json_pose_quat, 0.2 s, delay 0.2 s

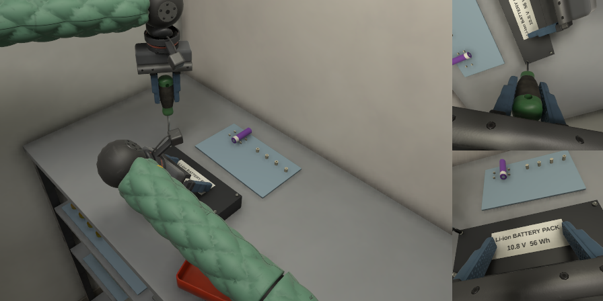R 826 -86 56, 61 -44 -65, -59 -81 0, 100. L 923 -18 193, 0 0 -100, -33 94 0, 32. Base. Camera 208 -237 698, 74 8 -67, 14 -99 4
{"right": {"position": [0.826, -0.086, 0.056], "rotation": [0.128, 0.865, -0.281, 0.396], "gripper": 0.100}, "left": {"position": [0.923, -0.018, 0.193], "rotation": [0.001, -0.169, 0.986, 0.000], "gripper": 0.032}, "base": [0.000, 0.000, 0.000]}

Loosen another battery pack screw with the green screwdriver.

{"right": {"position": [0.827, -0.087, 0.052], "rotation": [0.127, 0.866, -0.281, 0.393]}, "left": {"position": [0.925, -0.020, 0.189], "rotation": [0.001, -0.563, 0.826, 0.001], "gripper": 0.000}}
